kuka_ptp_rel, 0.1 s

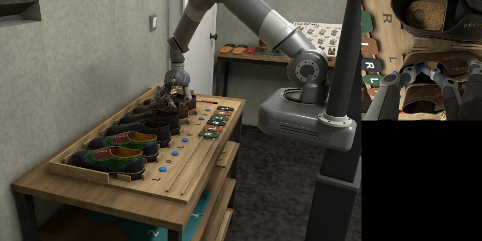R joints -10 47 -31 97 17 53 -61, 622 -130 91, 0 0 -100, 98 20 0, 3, tips 0 -15 176, 30 113 166, 0 11 178, -30 118 163. Torso joints 853. Base. Camera -135 1151 641, 46 -80 -39, -86 -50 2

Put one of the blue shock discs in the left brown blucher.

PTP_REL {A1 -0.05, A2 -0.07, A3 -0.02, A4 0.08, A5 -0.02, A6 -0.01, A7 0.02}
GRIP(0.5)
SET_index({index_x 0.0, index_y 1.8, index_z -0.9})
SET_middle({middle_x 0.0, middle_y 1.3, middle_z 0.5})
SET_ring({ring_x 0.0, ring_y 1.1, ring_z -1.1})
